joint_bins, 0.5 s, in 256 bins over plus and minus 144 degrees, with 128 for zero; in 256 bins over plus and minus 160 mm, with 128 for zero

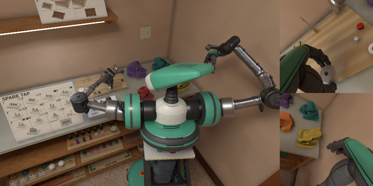R joints 47 117 21 122 124 -92 38, 301 -282 387, 0 0 -100, 100 0 0, 96, tips 15 -12 123, 21 106 124, 4 106 125, -13 107 122, -28 104 102. L joints 100 80 -91 111 58 -69 60, 536 389 70, 0 0 -100, -92 -40 0, 40, tips 15 -17 124, 24 -72 125, 7 -73 125, -10 -41 57, -21 -41 52. Torso joints 210. Base. Camera -545 193 920, 75 -4 -66, -5 -100 0

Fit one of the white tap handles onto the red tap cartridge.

128 128 128 128 128 128 128 255 128 128 128 128 128 128 128 128 128 128 128 128 128 128 128 131 144 134 138 137 124 118 69 127 128 128 128 128 128 128 128 128 127 127 128 128 127 127 128 128 128 128
